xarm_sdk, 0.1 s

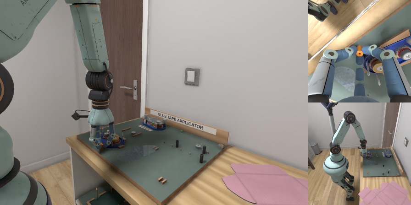R 310 127 43, -1 0 -100, 93 37 -1, 10, tips 0 -13 146, 12 7 146, -10 6 146. Base. Camera 15 -418 357, 72 66 -23, 68 -73 4
arm.set_servo_cartesian([310.3, 126.9, 43.4, -179.4, -0.3, 111.9])
arm.set_gripper_position(61)
arm.move_thumb(0.0, -13.5, 145.8)
arm.move_index(11.9, 6.9, 145.8)
arm.move_middle(-10.3, 6.1, 146.3)
base.move(0.0, 0.0, 0.0)

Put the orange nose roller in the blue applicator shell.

arm.set_servo_cartesian([310.5, 127.0, 66.5, -179.4, -0.3, 111.9])
arm.set_gripper_position(0)
arm.move_thumb(0.0, -4.2, 141.1)
arm.move_index(-0.3, 0.3, 138.9)
arm.move_middle(2.6, -1.2, 138.6)
base.move(-0.1, 0.0, 0.0)
